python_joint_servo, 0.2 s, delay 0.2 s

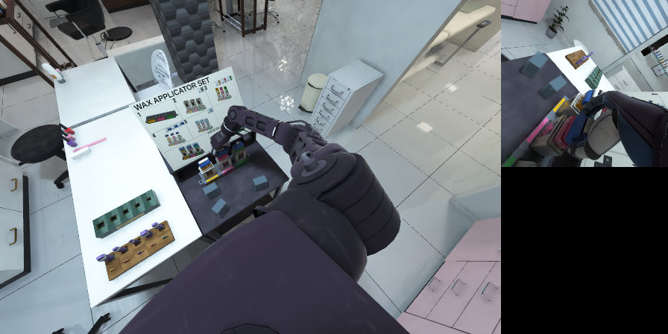R joints 30 43 -36 69 87 -65 -84, 494 -248 159, 13 -2 -99, 17 99 0, 45, tips 12 9 104, 20 66 105, 5 66 105, -9 36 47, -18 35 43. Torso joints 815. Base. Head -44 61. Camera 98 -49 783, 35 -34 -87, -69 -72 0
arm.servo_j([0.531, 0.744, -0.620, 1.213, 1.515, -1.136, -1.468])
arm.gripper.move(0.045)
arm.move_thumb(0.012, 0.009, 0.104)
arm.move_index(0.020, 0.066, 0.105)
arm.move_middle(0.005, 0.066, 0.105)
arm.move_ring(-0.009, 0.036, 0.047)
arm.move_little(-0.018, 0.035, 0.043)
torso.move(0.815)
base.move(0.000, 0.000, 0.000)
head.move(-0.766, 1.064)

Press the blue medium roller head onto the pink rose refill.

arm.servo_j([0.526, 0.733, -0.606, 1.187, 1.543, -1.136, -1.492])
arm.gripper.move(0.030)
arm.move_thumb(0.015, 0.041, 0.097)
arm.move_index(0.018, 0.051, 0.102)
arm.move_middle(0.005, 0.052, 0.101)
